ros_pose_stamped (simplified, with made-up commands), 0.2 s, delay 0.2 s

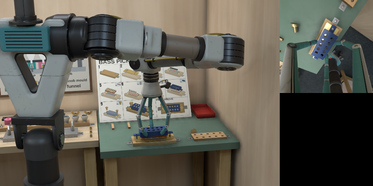R 420 -299 51, 1 -2 -100, -97 -24 0, 63, tips 0 -42 199, 30 18 200, -31 19 200. Base. Camera -1154 -473 653, 95 13 -27, 13 -99 -3
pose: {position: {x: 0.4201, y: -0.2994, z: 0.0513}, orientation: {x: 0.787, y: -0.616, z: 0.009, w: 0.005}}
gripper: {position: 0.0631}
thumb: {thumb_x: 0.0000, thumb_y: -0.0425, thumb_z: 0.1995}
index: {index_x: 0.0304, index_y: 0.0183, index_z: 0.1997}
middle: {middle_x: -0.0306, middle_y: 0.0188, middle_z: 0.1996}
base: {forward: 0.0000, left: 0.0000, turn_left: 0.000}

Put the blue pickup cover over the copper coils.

pose: {position: {x: 0.4226, y: -0.3014, z: 0.0510}, orientation: {x: 0.787, y: -0.617, z: 0.008, w: 0.005}}
gripper: {position: 0.0483}
thumb: {thumb_x: 0.0000, thumb_y: -0.0285, thumb_z: 0.1976}
index: {index_x: 0.0244, index_y: 0.0095, index_z: 0.1982}
middle: {middle_x: -0.0232, middle_y: 0.0078, middle_z: 0.1975}
base: {forward: 0.0000, left: 0.0001, turn_left: 0.000}
